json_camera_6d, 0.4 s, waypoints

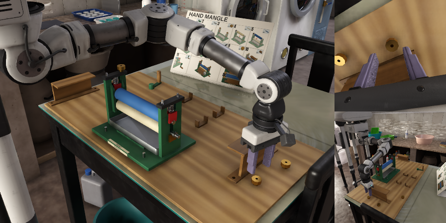R 239 139 847, 0 87 49, -86 25 -45, 44. Base. Camera 609, 0 -87 -49
{"arm": {"position": [0.239, 0.139, 0.847], "rotation": [0.513, 0.421, -0.748, -0.858, 0.255, -0.446], "gripper": 0.044}, "base": [0.000, 0.000, 0.000]}

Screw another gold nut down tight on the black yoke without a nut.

{"arm": {"position": [0.237, 0.178, 0.863], "rotation": [0.669, 0.361, -0.649, -0.743, 0.338, -0.578], "gripper": 0.044}, "base": [0.000, 0.000, 0.000]}
